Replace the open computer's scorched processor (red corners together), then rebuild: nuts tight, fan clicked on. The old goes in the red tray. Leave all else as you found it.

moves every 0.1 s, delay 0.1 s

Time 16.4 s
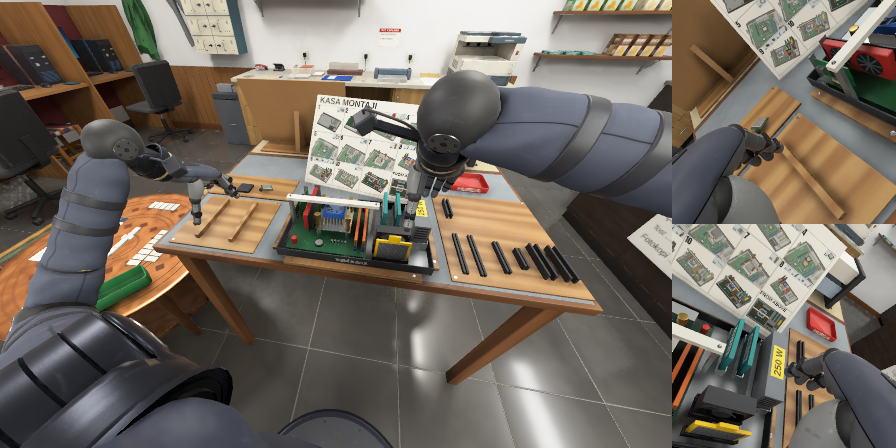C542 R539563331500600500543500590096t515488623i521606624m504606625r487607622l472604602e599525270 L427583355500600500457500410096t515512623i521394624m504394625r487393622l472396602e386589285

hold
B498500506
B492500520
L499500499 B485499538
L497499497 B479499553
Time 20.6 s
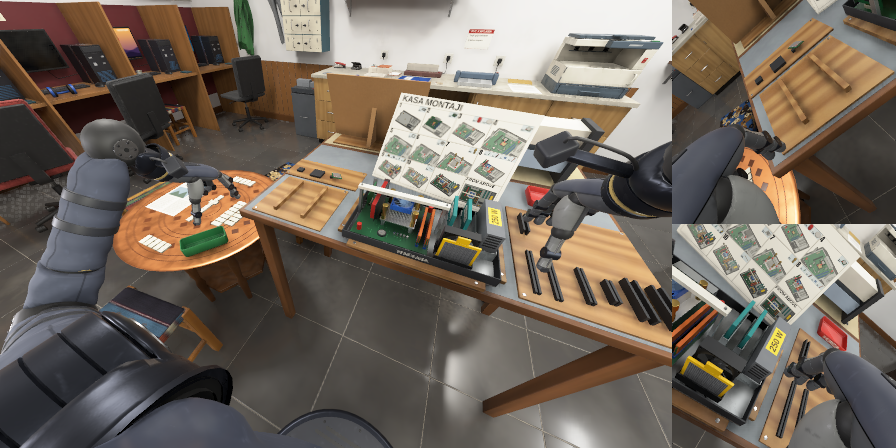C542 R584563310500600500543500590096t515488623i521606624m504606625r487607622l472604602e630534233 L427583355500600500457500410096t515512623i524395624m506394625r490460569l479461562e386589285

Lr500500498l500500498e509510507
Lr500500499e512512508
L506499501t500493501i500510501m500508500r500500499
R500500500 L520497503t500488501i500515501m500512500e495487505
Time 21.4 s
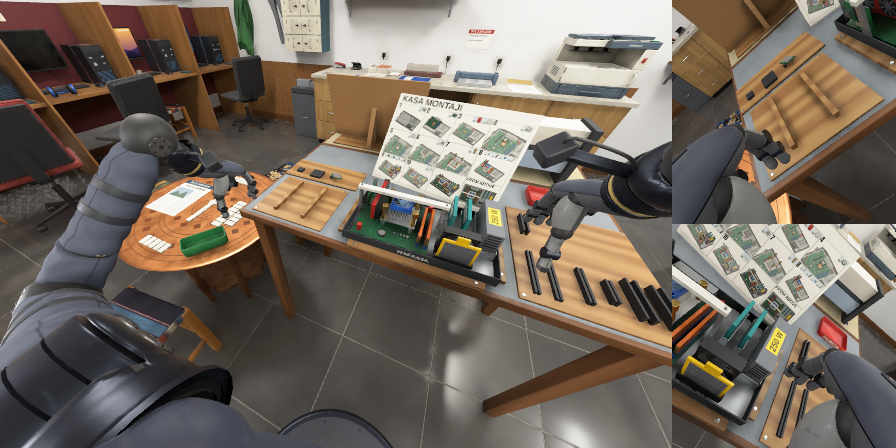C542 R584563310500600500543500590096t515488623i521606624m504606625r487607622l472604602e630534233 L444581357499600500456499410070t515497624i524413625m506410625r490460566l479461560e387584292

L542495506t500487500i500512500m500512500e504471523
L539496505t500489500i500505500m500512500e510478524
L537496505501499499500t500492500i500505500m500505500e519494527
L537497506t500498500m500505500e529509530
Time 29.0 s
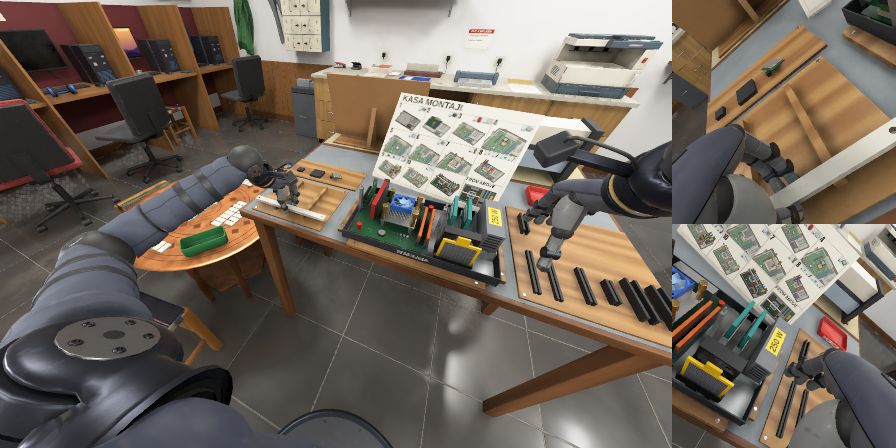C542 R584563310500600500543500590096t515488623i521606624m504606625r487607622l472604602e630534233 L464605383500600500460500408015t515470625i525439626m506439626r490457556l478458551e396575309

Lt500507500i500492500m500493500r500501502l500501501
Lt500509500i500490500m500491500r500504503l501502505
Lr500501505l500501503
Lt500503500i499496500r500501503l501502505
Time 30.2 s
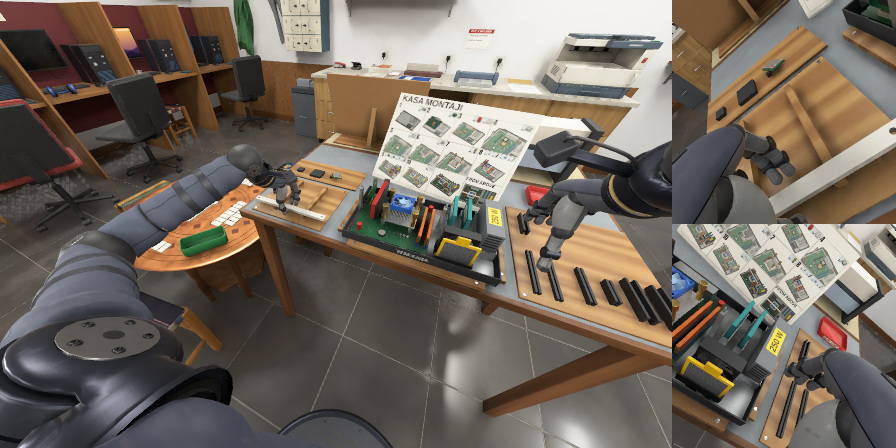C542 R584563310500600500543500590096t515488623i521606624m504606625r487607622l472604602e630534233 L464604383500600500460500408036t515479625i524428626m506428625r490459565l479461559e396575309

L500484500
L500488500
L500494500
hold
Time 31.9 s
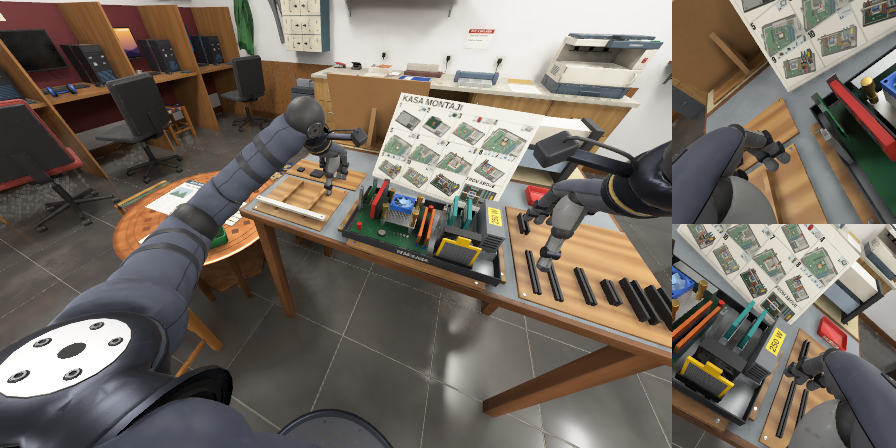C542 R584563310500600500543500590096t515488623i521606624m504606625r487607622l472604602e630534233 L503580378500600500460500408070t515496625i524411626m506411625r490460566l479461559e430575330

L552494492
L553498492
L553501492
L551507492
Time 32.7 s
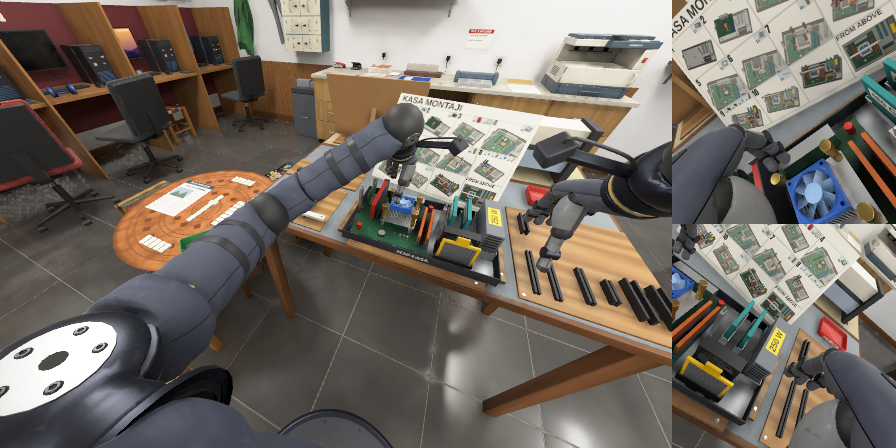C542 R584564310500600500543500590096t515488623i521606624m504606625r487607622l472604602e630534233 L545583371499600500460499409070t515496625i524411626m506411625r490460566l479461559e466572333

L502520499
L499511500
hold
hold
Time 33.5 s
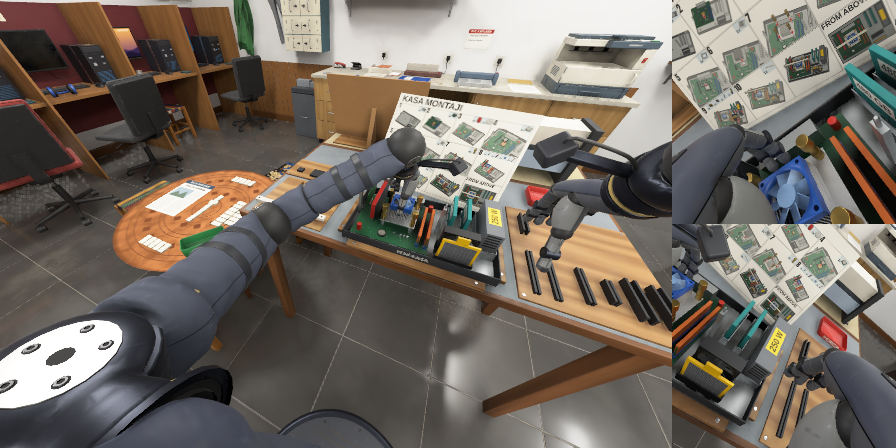C542 R584563310500600500543500590096t515488623i521606624m504606625r487607622l472604602e630534233 L548591371500600500459500409070t515496625i524411626m506411625r490460566l479461559e466576332

Lt500497500i500503500m500504500
Li500504500m500505500
Lt500497500
Lt500497500i500504500m500505500
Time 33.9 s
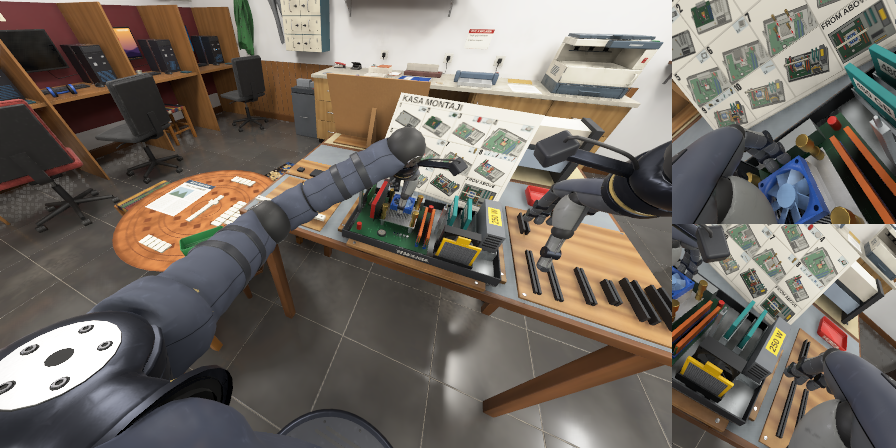C542 R584563310500600500543500590096t515488623i521606624m504606625r487607622l472604602e630534233 L548591371500600500459500409066t515494625i524413626m506413625r490460566l479461559e465576332

Lt500497500i500504500m500505500
Lt500497500i500504500m500505500
Lt500497500i500505500m500502500
Lt500496500i500505500m501500500
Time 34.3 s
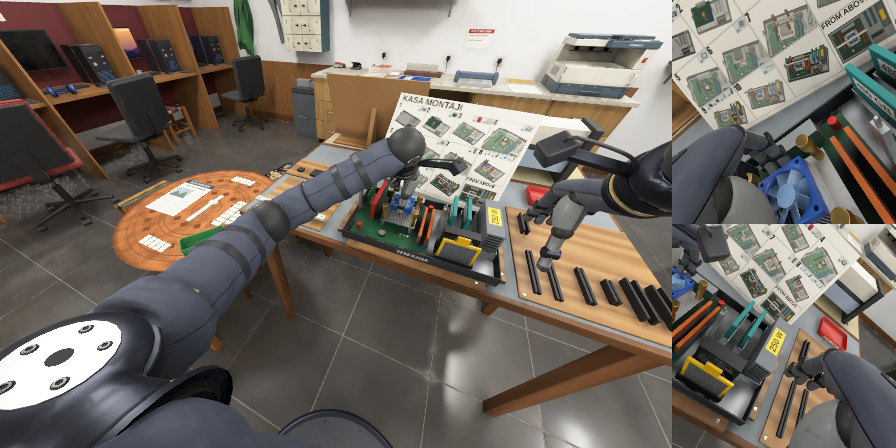C542 R584563310500600500543500590096t515488623i521606624m504606625r487607622l472604602e630534233 L548591371500600500459500409057t515490625i524418626m506418626r490460566l479461559e465576332

Li500500499
Lt500496499i500503499m500503499
Lt501482498i499510499m499511498r500500498l500500499
Lt502470494i499517498m499517496r500500497l500500497
L500498500t503465492i498519497m499518495
L499493499t503464491i498520497m500520495r500500497
L499487499t503464491r500500497l501499498
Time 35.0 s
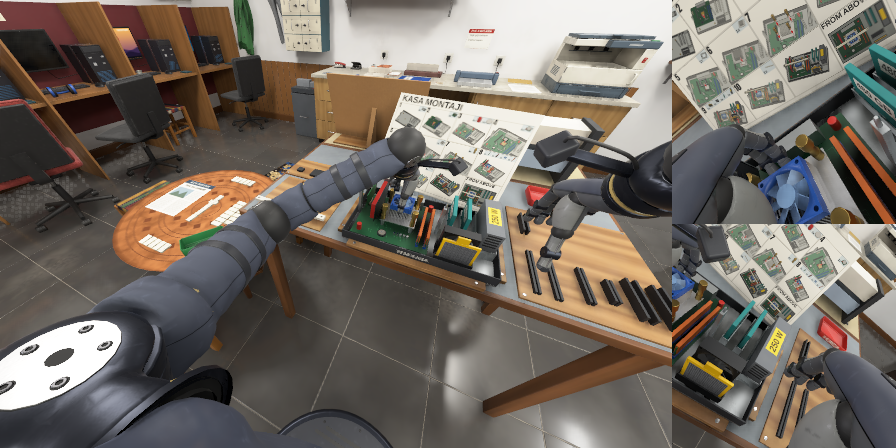C542 R584563310500600500543500590096t515488623i521606624m504606625r487607622l472604602e630534233 L548591371500600500459500409052t515487624i524420625m506420625r490460563l479461557e465576332

L500483499l501499498
L500486500r500500497l501499498
L500491500l500500498
Lr500499497l500500498
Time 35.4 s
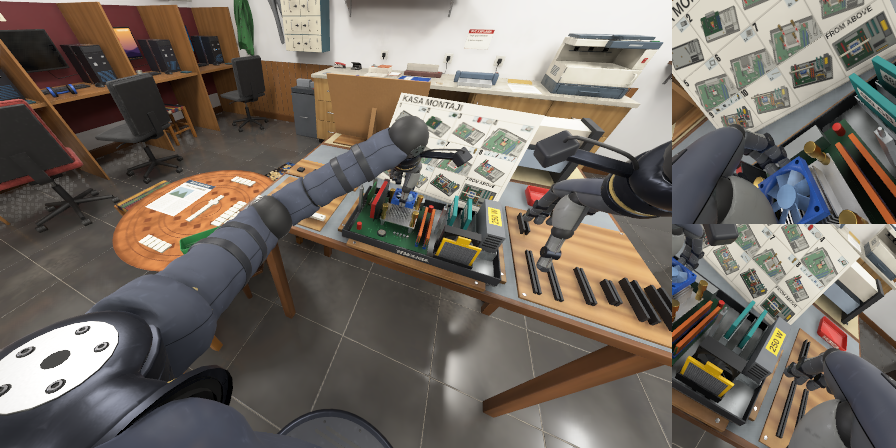C542 R584563310500600500543500590096t515488623i521606624m504606625r487607622l472604602e630534233 L548586371500600500459500409052t515488625i523421625m506421625r490460560l479460554e467573333

hold
Lt503463490l500499498
L498499501
L492492506i499519496r499499499
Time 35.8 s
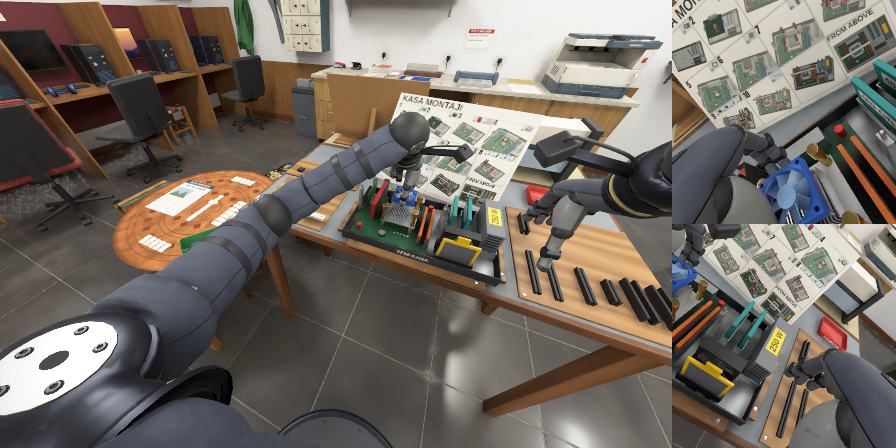C542 R584563310500600500543500590096t515488623i521606624m504606625r487607622l472604602e630534233 L548585371500600500459500409052t515487625i523421625m506421625r491459557l479459552e467572333

L483485512
L470484520
L460487527r500499499
L456491530500500499500
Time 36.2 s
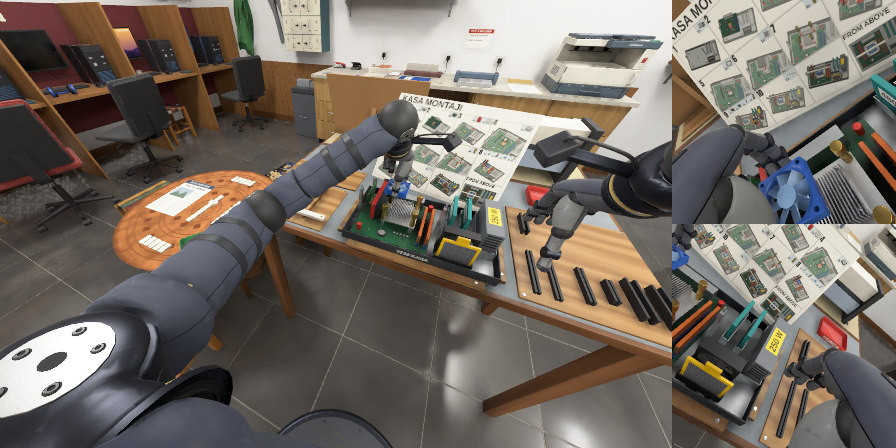C542 R584563310500600500543500590096t515488623i521606624m504606625r487607622l472604602e630534233 L540580376500600500459500409052t515488624i524421625m507421625r490458557l479459551e462570334

L456495531
L456499530
L456501530
L456504530
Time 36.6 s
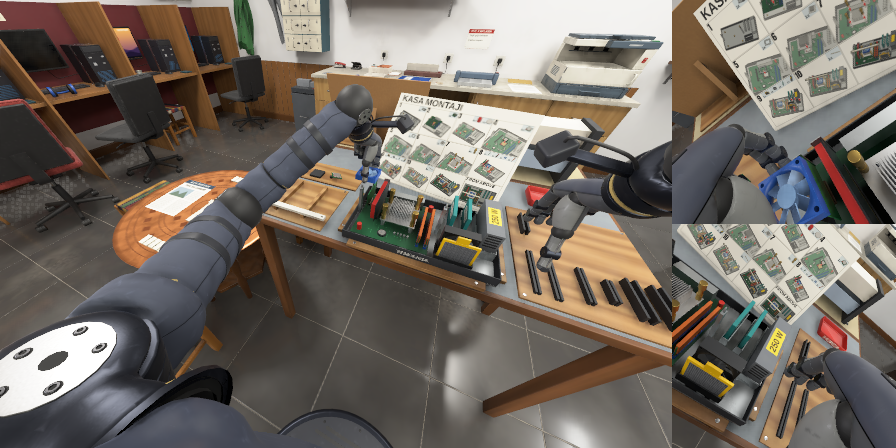C542 R584563310500600500543500590096t515488623i521606624m504606625r487607622l472604602e630534233 L522577389501600500459500409052t515487624i524421625m507421625r490458556l479459551e449569335

L456507530e473498497
L456511529
L457514529
L459519528
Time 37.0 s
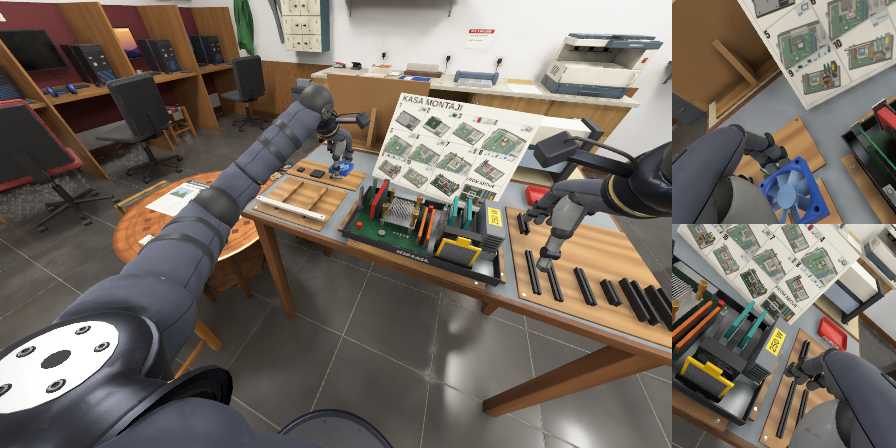C542 R584563310500600500543500590096t515488623i521606624m504606625r487607622l472604602e630534233 L502581402501600500459500409052t515487624i524421625m507421625r490458556l479459551e438569333

L461523527
L465531524
L471537520
L481538513
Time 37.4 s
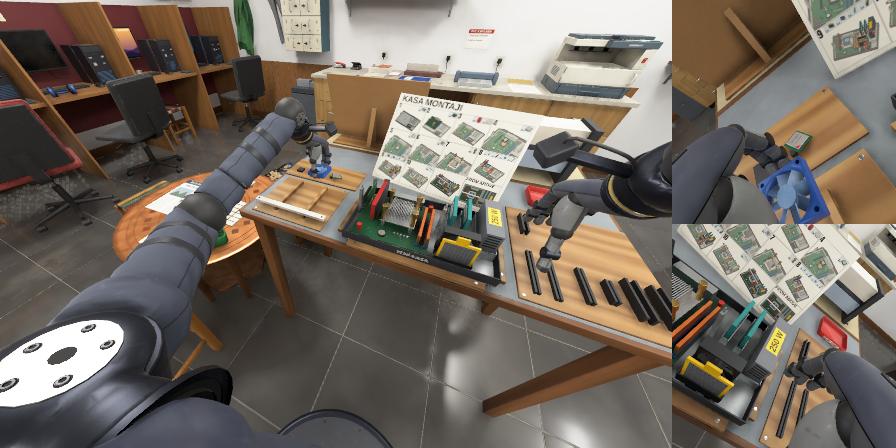C542 R584563310500600500543500590096t515488623i521606624m504606625r487607622l472604602e630534233 L486591413501600500459500409052t515488624i524421625m507421625r490458556l479459551e431572331

L489535507
L495527502
L499517500
L500507500
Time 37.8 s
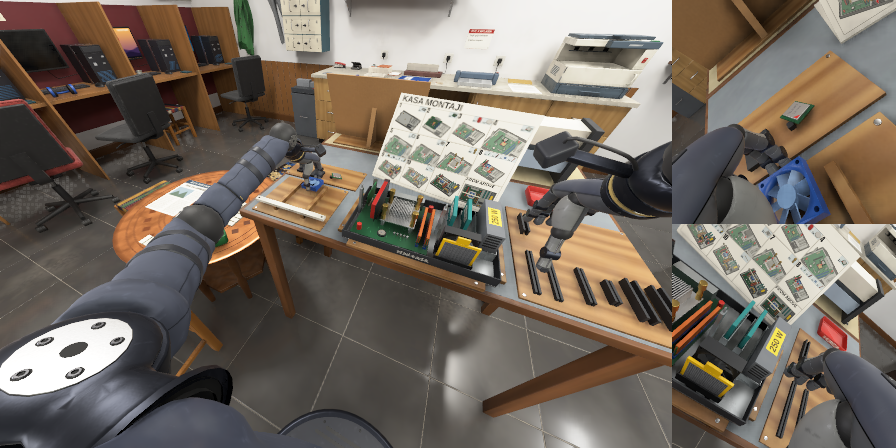C542 R584563310500600500543500590096t515488623i521606624m504606625r487607622l472604602e630534233 L480606417501600500459500409052t515488624i524421625m507421625r490458556l479459551e429577329

hold
hold
L500502500499500500500t503472495i499514498m499514497
Lt501490499i500505499m500505499
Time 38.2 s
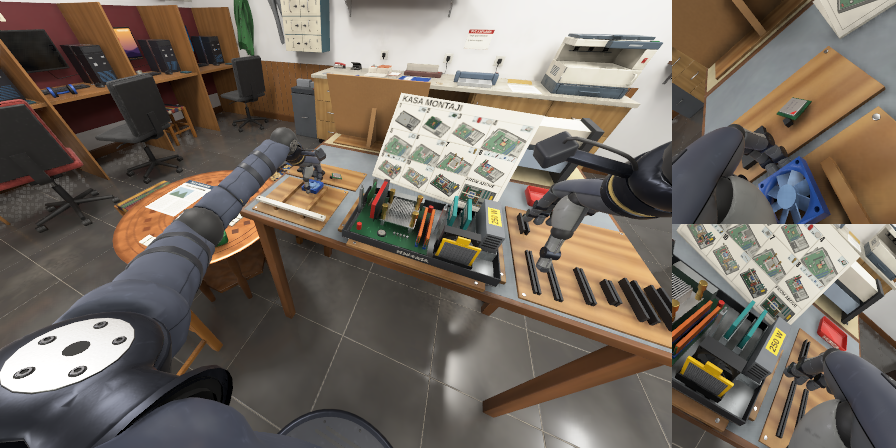C542 R584563310500600500543500590096t515488623i521606624m504606625r487607622l472604602e630534233 L480607417501600500459501409052t515488624i524421625m507421625r490458556l479459551e429578329

Lt500501500i500499500m500499500
L500501500t499502500i500498500m500498500
Lt500502500i500496500m500496500
Lt500503499i500495500m500495500
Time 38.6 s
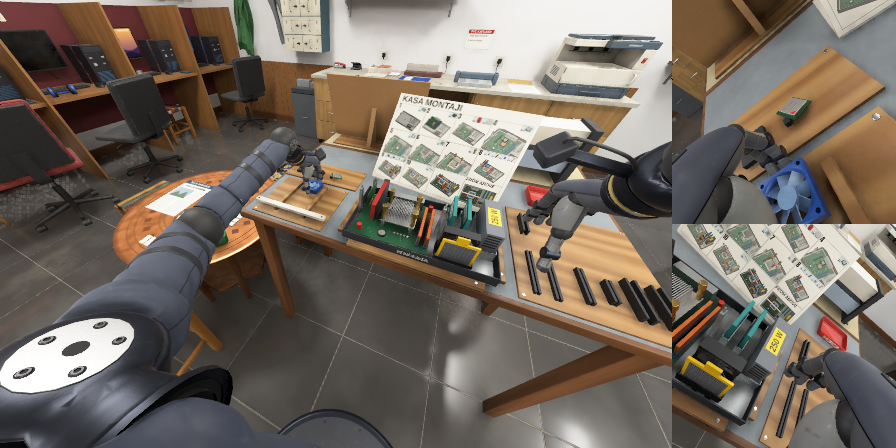C542 R584563310500600500543500590096t515488623i521606624m504606625r487607622l472604602e630534233 L480607417501600500459500409056t515491624i524419625m507420625r490458556l479459551e429578329

Lt500508499i500491500m500488500r500500503l500500503
Lt500507500i500494500m500487500r500501504l500501503
Lt500503500m500492500r500502507l501502506
Lm499500500r500501504l500502504
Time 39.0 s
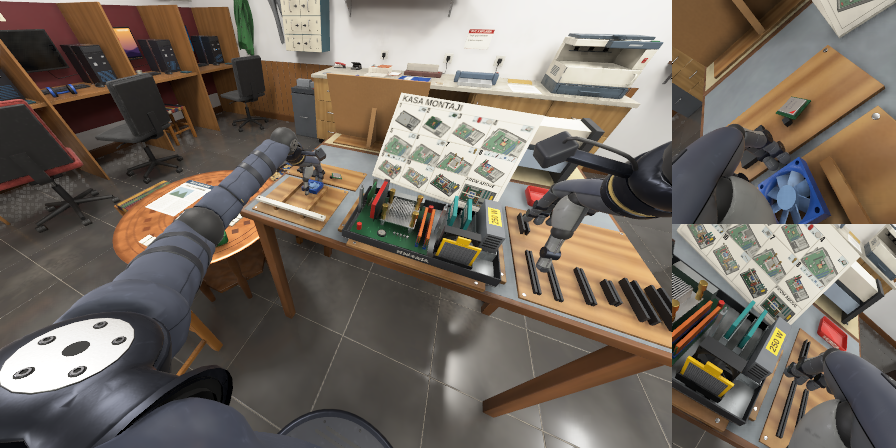C542 R584563310500600500543500590096t515488623i521606624m504606625r487607622l472604602e630534233 L480608417501600499459500409073t515498624i524411625m507408625r490458559l478459554e430578329

Lt500498500m500503500r500500504l500500503
Lr500500502l500500502
L500499500r500500502
L500494500r500500502
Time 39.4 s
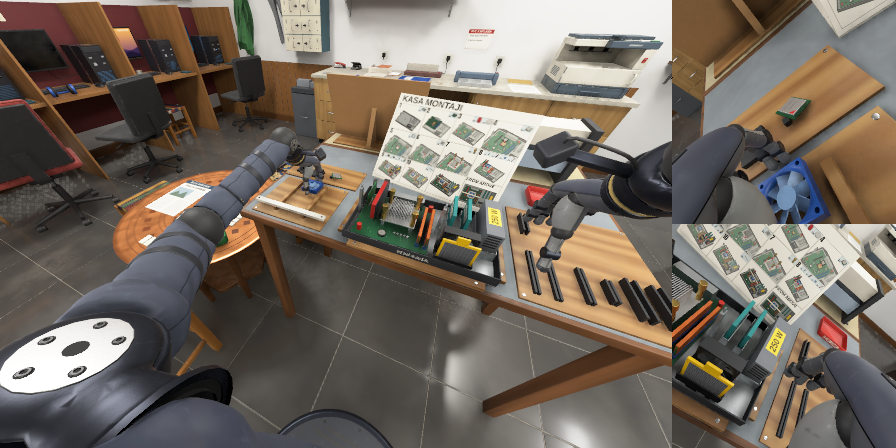C542 R584563310500600500543500590096t515488623i521606624m504606625r487607622l472604602e630534233 L480608417501600499459500409071t515497624i524411625m507410625r490459564l478460558e430578329

L500489500r500500502l500500501
L500486500r500501501
L500487500
L500491500
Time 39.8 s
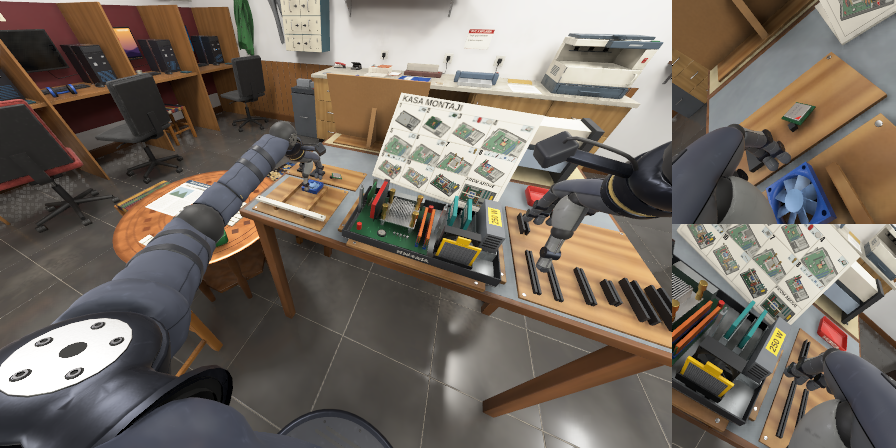C542 R584563310500600500543500590096t515488623i521606624m504606625r487607622l472604602e630534233 L480603417501600499459500409071t515496624i524411625m507410625r490460566l478461559e430576329

hold
hold
hold
L509494491500499500500
L518488482500497500500e496499499
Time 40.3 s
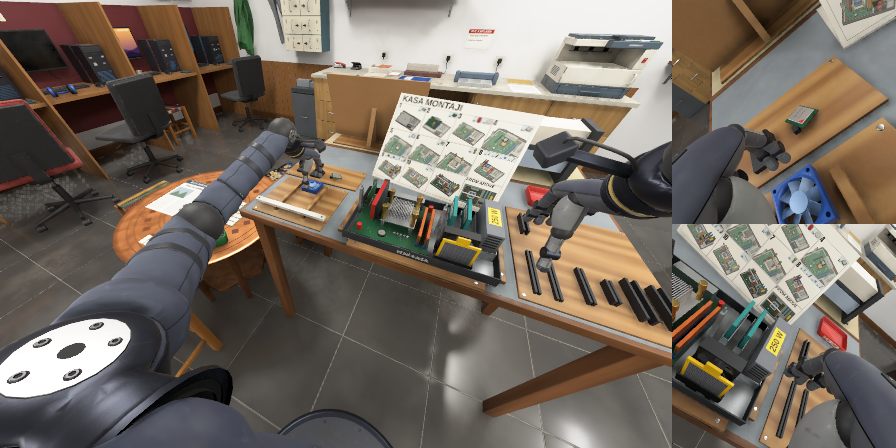C542 R584563310500600500543500590096t515488623i521606624m504606625r487607622l472604602e630534233 L480602417501600499459500409071t515496624i524411625m507410625r490460566l478461559e430575330

L527482474500496500500
L532478469500496500500
L536477466500496500500
L536478466500495500500
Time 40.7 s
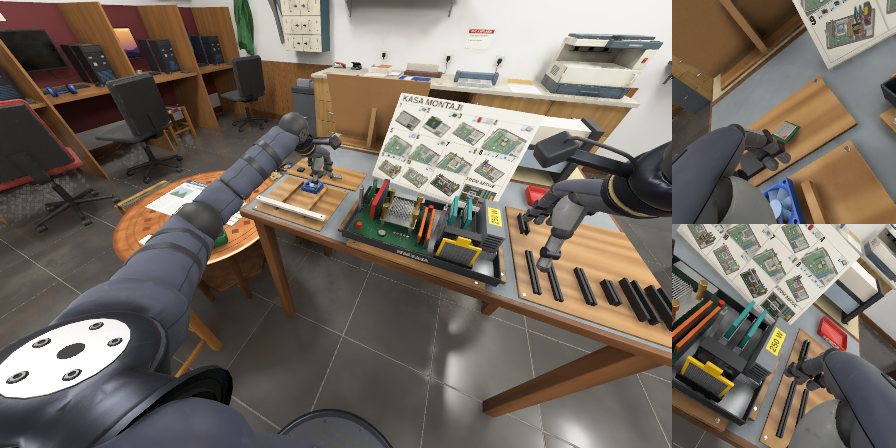C542 R584563310500600500543500590096t515488623i521606624m504606625r487607622l472604602e630534233 L490595407501600500464500407071t515496624i524411625m507410625r490460566l478461559e430575330

L536479466500495500500
L536480466499495500500
L537481465499495500500
L537482465500495501500
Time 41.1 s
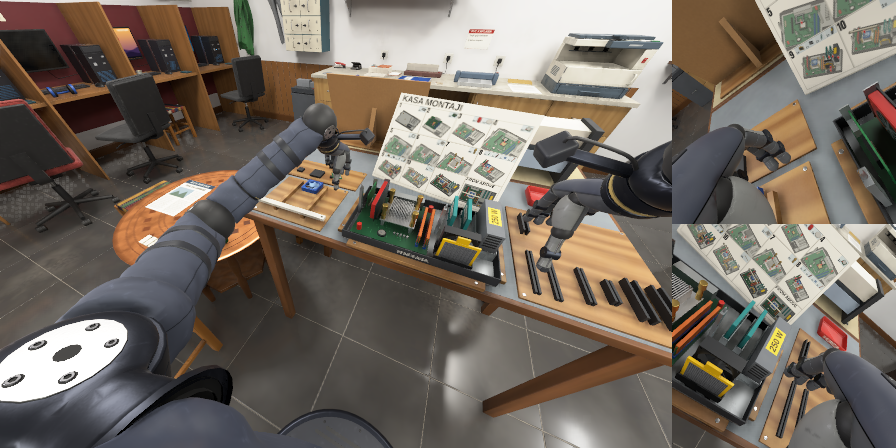C542 R584563310500600500543500590096t515488623i521606624m504606625r487607622l472604602e630534233 L506586392501600500471501404071t515496624i524411625m507410625r490460566l478461559e437575332

L538485465500495501500e530491506
L538487464499496500500e531493504
L538493464499495500500e534498501
L536501466500495500500e534501499
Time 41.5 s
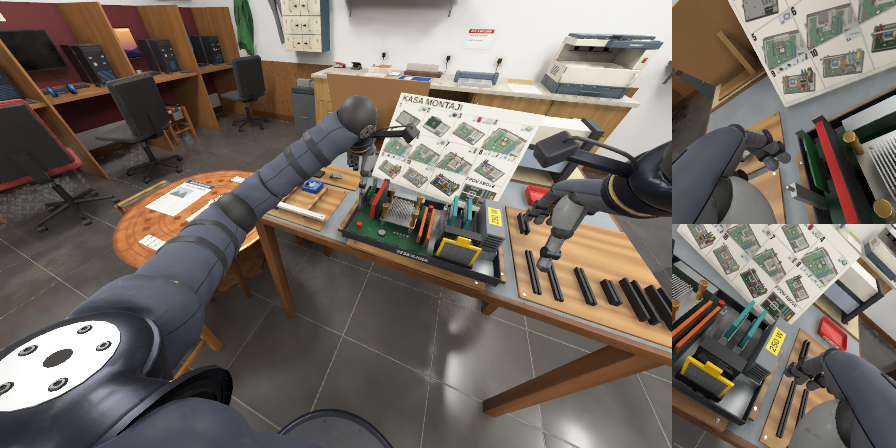C542 R584563310500600500543500590096t515488623i521606624m504606625r487607622l472604602e630534233 L522579377501600500478501402071t515496624i524411625m507410625r490460566l478461559e450572334

L526512475500497501500
L515518486
L506514494499499500500
hold
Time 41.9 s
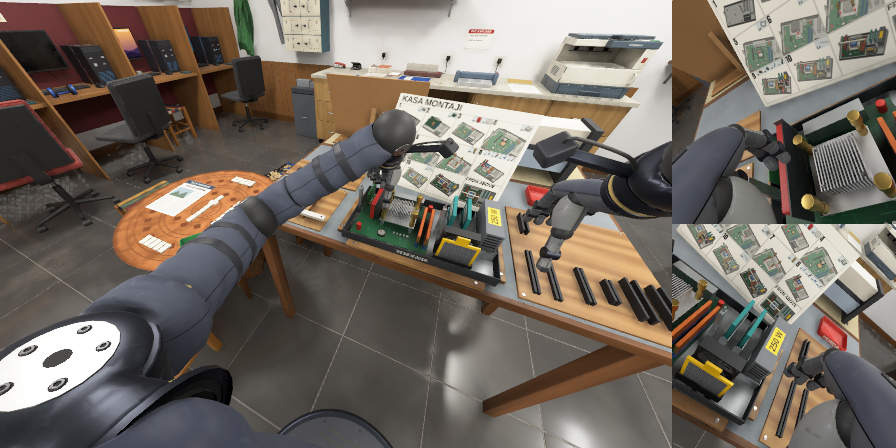C542 R584563310500600500543500590096t515488623i521606624m504606625r487607622l472604602e630534233 L534583366500600500483500401071t515496624i524411625m507410625r490460566l478461559e459574333

hold
hold
L500500500i499499500m500502500
Lt500503501i497494501m499512498
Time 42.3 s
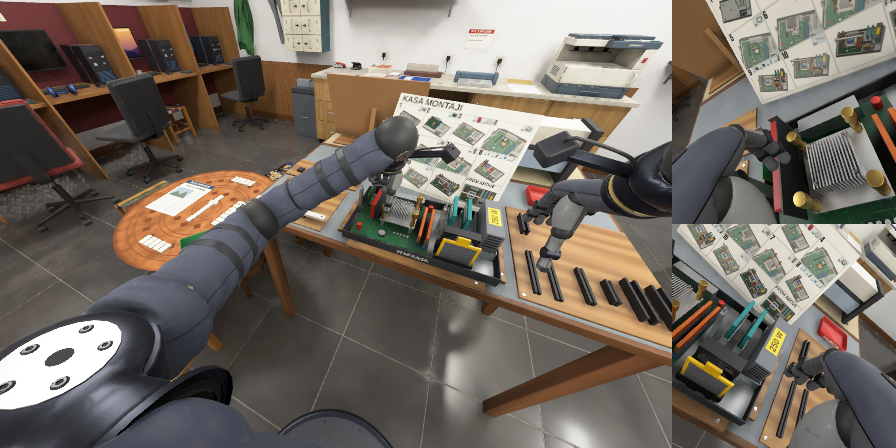C542 R584563310500600500543500590096t515488623i521606624m504606625r487607622l472604602e630534233 L534584366500600500484500401071t515496624i524411625m507410625r490460566l478461559e460575333

Lt500509500i494489500m498531484
Lt500514500i493486499m499542461
Lt500512499i494490498m501532455
Lt500507498
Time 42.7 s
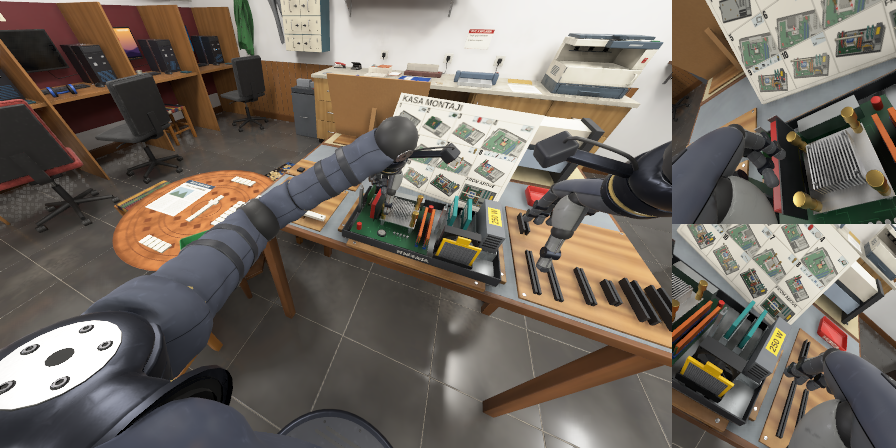C542 R584563310500600500543500590096t515488623i521606624m504606625r487607622l472604602e630534233 L534584366500600500484500401069t515505625i519400625m505442608r490460566l478461559e460575333

hold
Lm500501495
Lt500501500
hold
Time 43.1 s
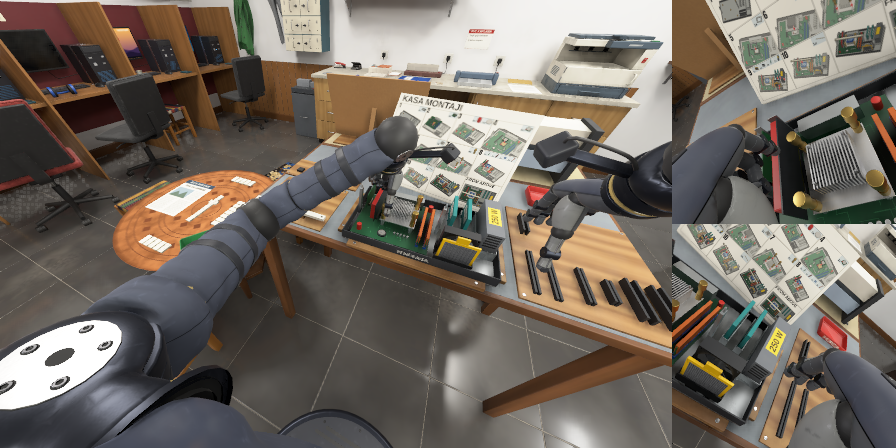C542 R584563310500600500543500590096t515488623i521606624m504606625r487607622l472604602e630534233 L534584366500600500484500401071t515511623i515395624m506456576r490460566l478461559e460575333

hold
hold
L500501500t500488501i500508501
Li500511501
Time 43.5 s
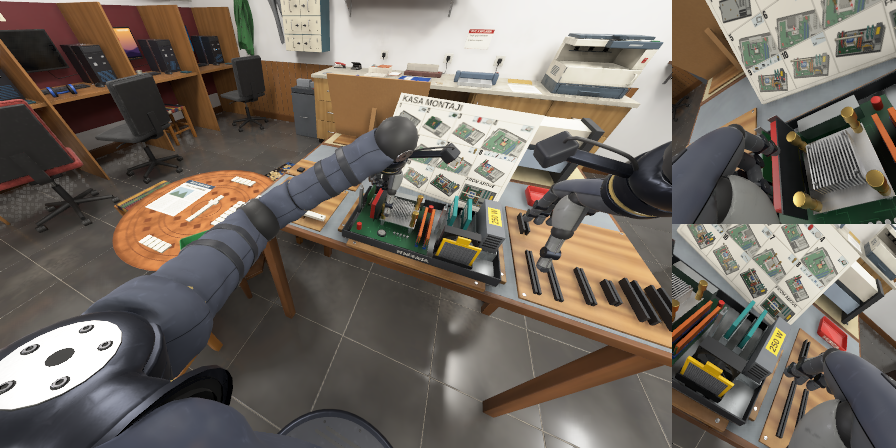C542 R584563310500600500543500590096t515488623i521606624m504606625r487607622l472604602e630534233 L534584366500600500484500401071t515512623i515395624m506456574r490460566l478461559e460575333

L500502500t500488501i500512501
L500502500t500488500i500513500
L500502500t500487500i500513500
Lt500488500i500512500
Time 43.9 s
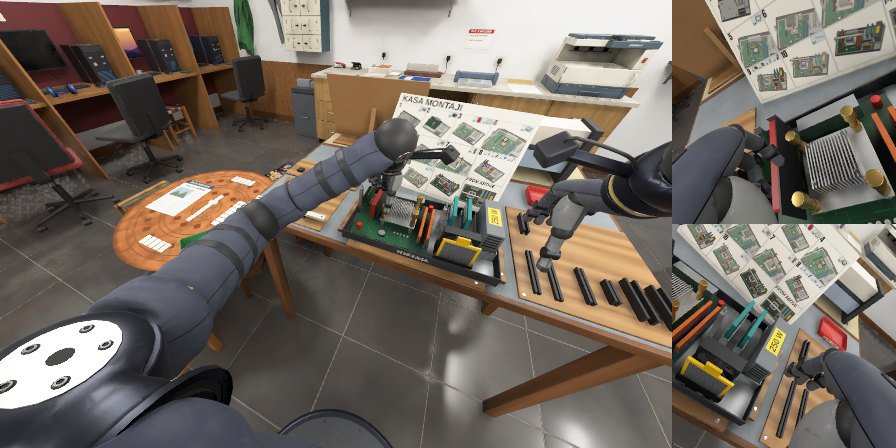C542 R584563310500600500543500590096t515488623i521606624m504606625r487607622l472604602e630534233 L534585366500600500484500401046t515495625i516412625m506456574r490460566l478461559e460576333

L500502500500501500500t500489500i500512500
L500502500t500490500i500512500
L500505500t500491500i500512500
L500508499t500491500i500505500
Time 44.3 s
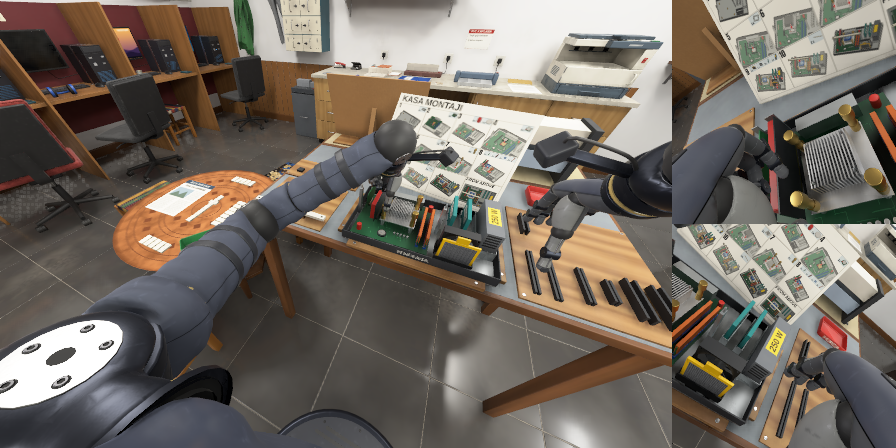C542 R584563310500600500543500590096t515488623i521606624m504606625r487607622l472604602e630534233 L534586366500600500483500401025t515482625i516427625m506456574r490460566l478461559e460576333

L499510499t500498500i499504500
L499509500t500497500
L500506501t500498499i500504499
L500502500t501487497i502513497m500500498r500499498l501500499
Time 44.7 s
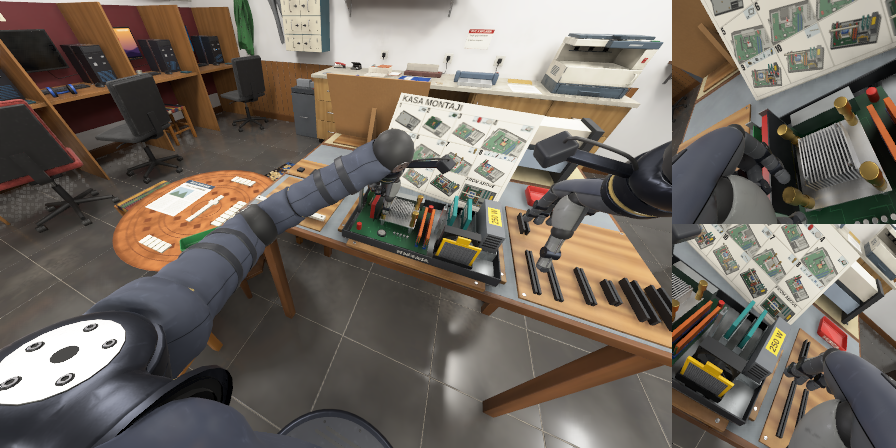C542 R584563310500600500543500590096t515488623i521606624m504606625r487607622l472604602e630534233 L534590366500600500483500401017t515476625i515432625m506457574r490460566l478461559e459578332

Lt500497499i500503499m500499500r500499500l501500500
Lt501491498i501508498m500500498r500500498l501500499
Lt500502502i499494502m500500501r500500501l500500501
Lt499500501
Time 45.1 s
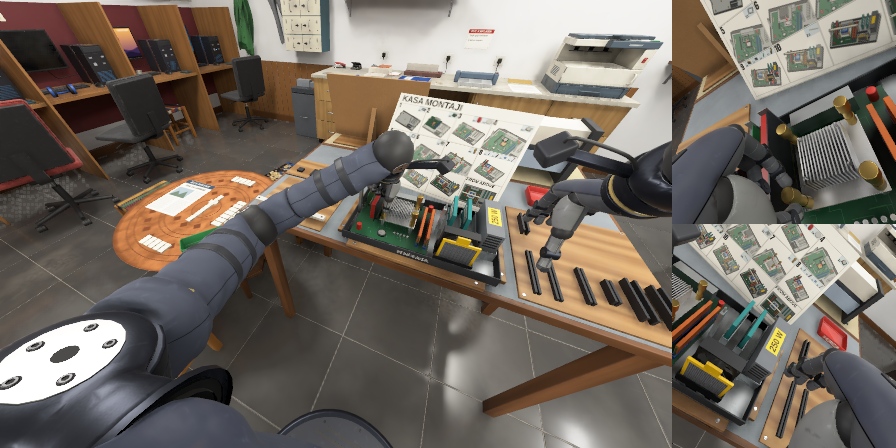C542 R584563310500600500543500590096t515488623i521606624m504606625r487607622l472604602e630534233 L534590366500600500483500401006t516468623i516439624m506456573r490460565l479461559e458579332

Lt499500501
Lt500496500
hold
Lt500497501
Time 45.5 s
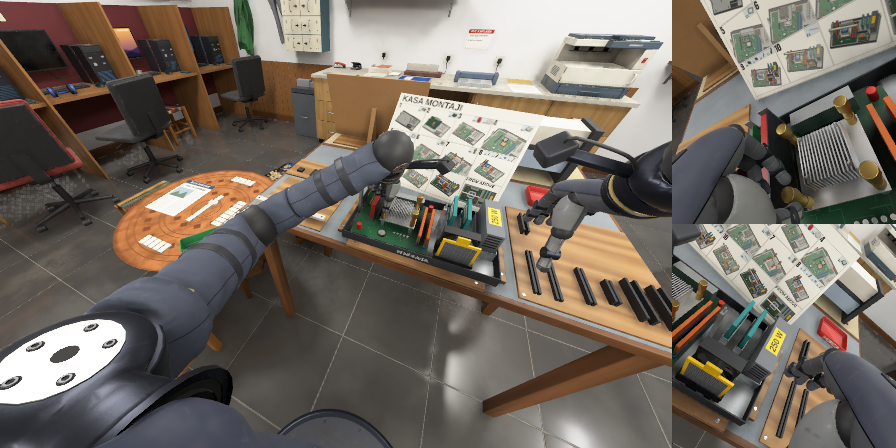C542 R584563310500600500543500590096t515488623i521606624m504606625r487607622l472604602e630534233 L534590366500600500483500401007t515467624i515433626m506456574r490459566l479461560e458578332

Lt500499500i500504499
Lt500493497i501511497m500500498r500500499l500500499
Lt501487495i502516495m500500497r500500497l500500497
Lt501485494i502515495m500500497l501500497
Lm500500497r500500497
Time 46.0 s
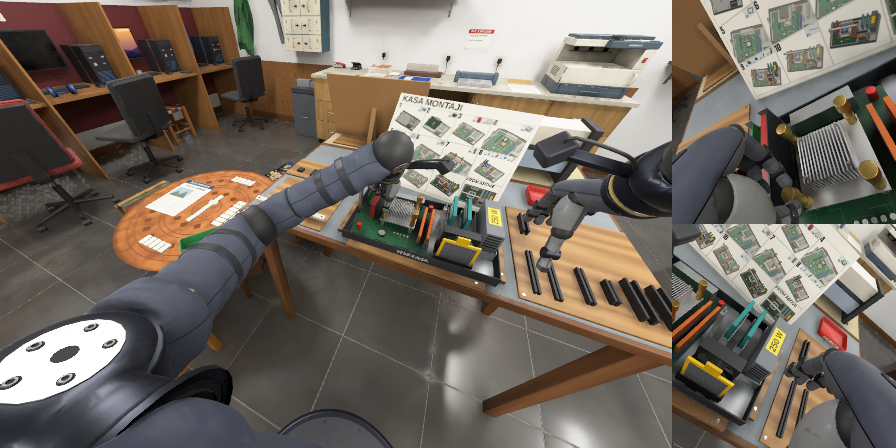C542 R584563310500600500543500590096t515488623i521606624m504606625r487607622l472604602e630534233 L534590366500600500483500401002t515465623i516439624m506456572r490459564l479461558e458579332

Lt502486495m500500497r500500497l501499498
Lm500500497l500500498
Lm500500497r500500497l500500498
Lm500500497r500500497l500500498
hold
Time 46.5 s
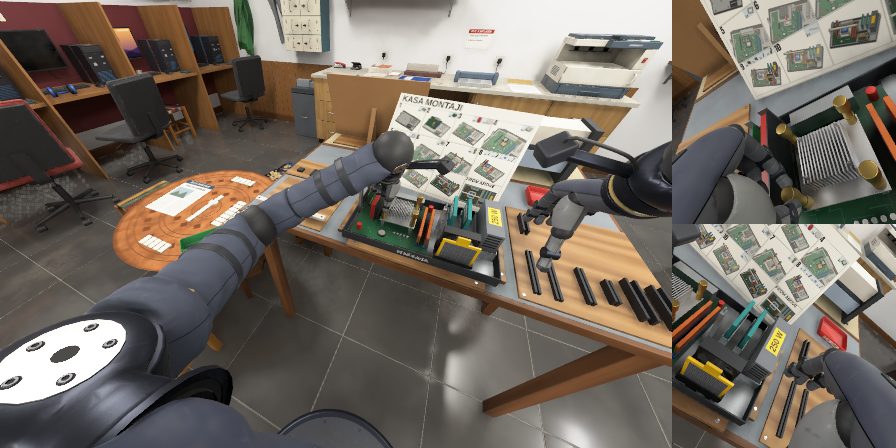C542 R584563310500600500543500590096t515488623i521606624m504606625r487607622l472604602e630534233 L534590366500600500483500401002t515465623i516440624m506456568r490460561l479460555e458579332

Lm500500497r500499497l500499498
hold
hold
Lt501491497i502509497m500500502r500501502l500501502
Lt500504500i500496500m500500504r500501503
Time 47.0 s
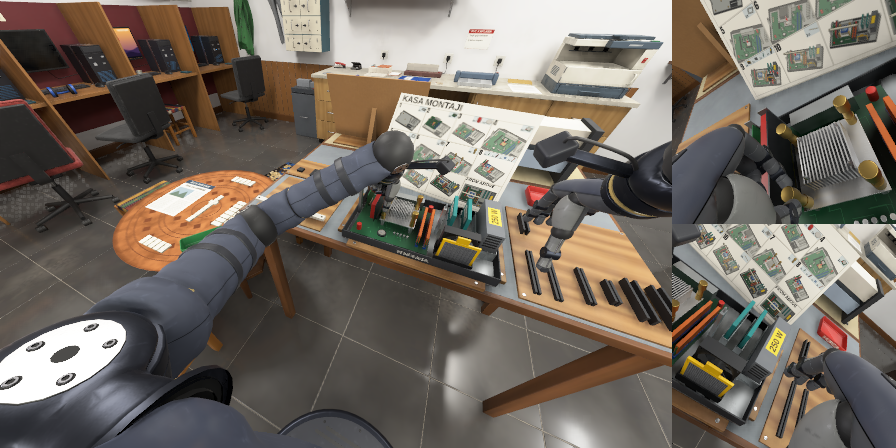C542 R584563310500600500543500590096t515488623i521606624m504606625r487607622l472604602e630534233 L534590366500600500483500401002t515465623i516440624m507456564r490459557l479459552e458579332

Lt498505500i501495500m500500504r500501504l500501503
Lt495503500i505497500m500500504r500500503l501500502
Lt490499500i509501500l501500502
Lt489495500i511505500m500500502r500500502
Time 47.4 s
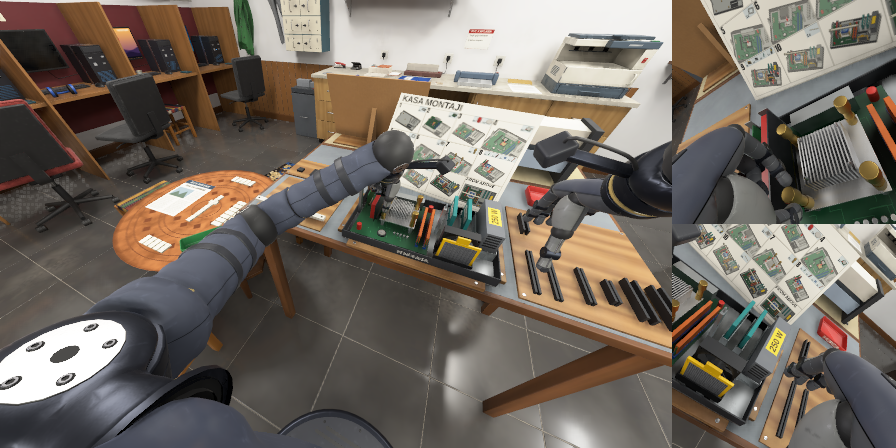C542 R584563310500600500543500590096t515488623i521606624m504606625r487607622l472604602e630534233 L534590366500600500483500401008t513469623i517436624m507456568r491460561l479460555e458578332

Lt492493500i507506500l500500502
Lt501490499i501509498m500500501r500500502
Lt509486498i495514496m500500501
Lt513484496i493516494
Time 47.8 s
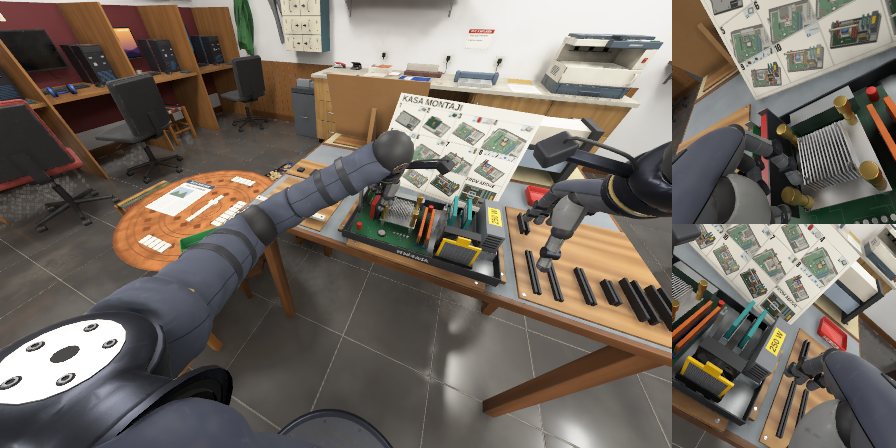C542 R584563310500600500543500590096t515488623i521606624m504606625r487607622l472604602e630534233 L534590366500600500483500401000t503462623i528442624m507456570r491460563l479460557e458578332

Lt515490498i495510496m500500501
Lt514490497m500500501l500500501
Lt514489496i496510495
Lt514487495i496512494r500500501
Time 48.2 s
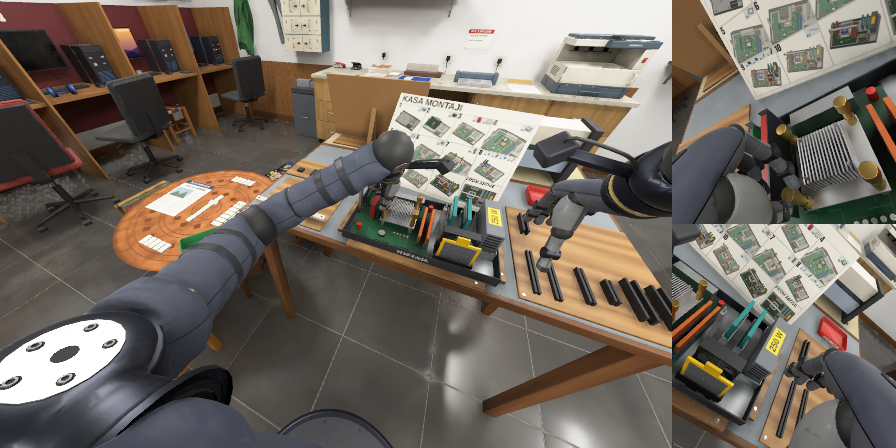C542 R584563310500600500543500590096t515488623i521606624m504606625r487607622l472604602e630534233 L534590366500600500483500401000t507462624i524444624m506456572r491460564l479460558e458578332

Lt513485494i496513494m500500501
Lt512483493
Li498515494
Lt510481492
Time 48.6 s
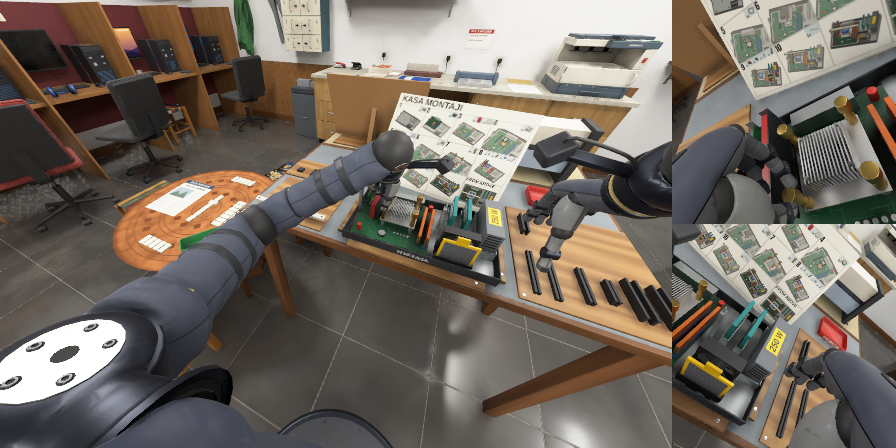C542 R584563310500600500543500590096t515488623i521606624m504606625r487607622l472604602e630534233 L534590366500600500483500401000t511464624i520442624m506456572r491460565l479460559e458578332

hold
Lt504501500i497498500
Lt504504500i497495500
Lt503504500i497494500
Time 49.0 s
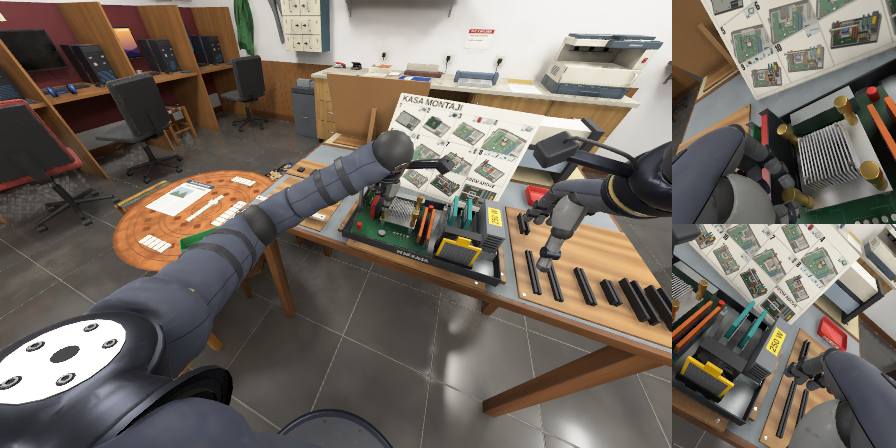C542 R584563310500600500543500590096t515488623i521606624m504606625r487607622l472604602e630534233 L534590366500600500483500401002t513465624i518440624m506456573r491460565l479460559e458578332

Lt498503499i502497499
Lt491500500i507500500
Lt487496500i511504500
Lt488494500i510506500
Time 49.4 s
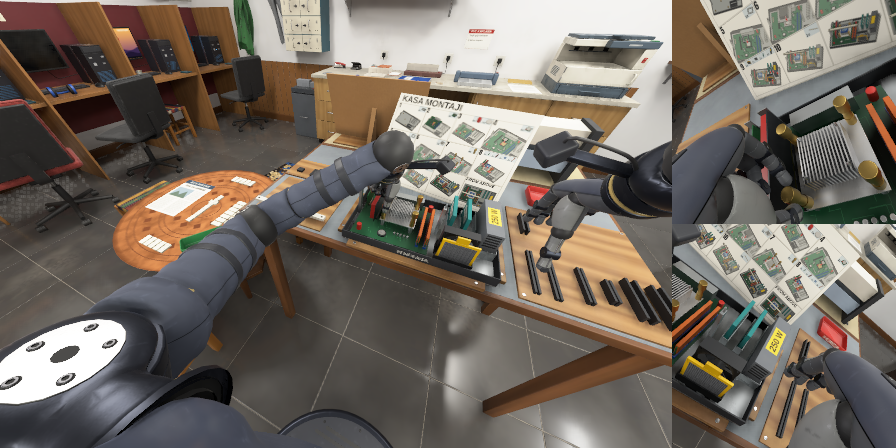C542 R584563310500600500543500590096t515488623i521606624m504606625r487607622l472604602e630534233 L534590366500600500483500401008t513469623i518436624m507456573r491460565l479460559e458579332

Lt496491499i504508499
Lt506487498i497512497
Lt513484497i494515495
Lt515490498i495511496
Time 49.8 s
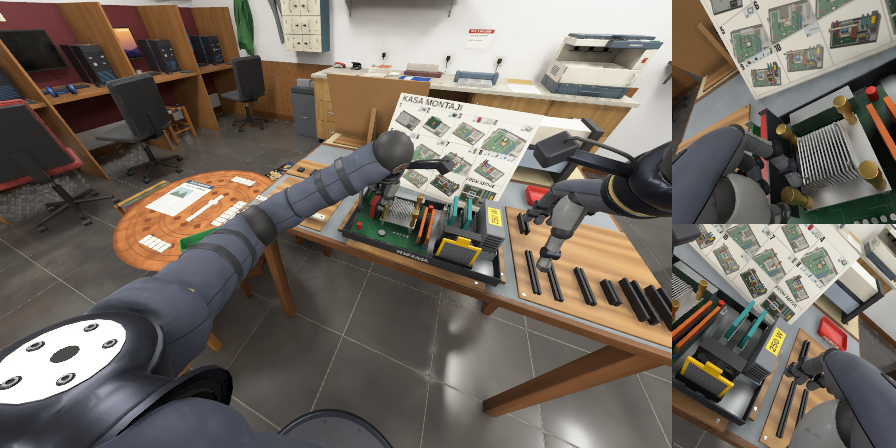C542 R584563310500600500543500590096t515488623i521606624m504606625r487607622l472604602e630534233 L534590366500600500483500401000t504461623i526444623m507456573r491460565l479460559e458579332

hold
Lt514489497
Lt514487495i496512494
hold
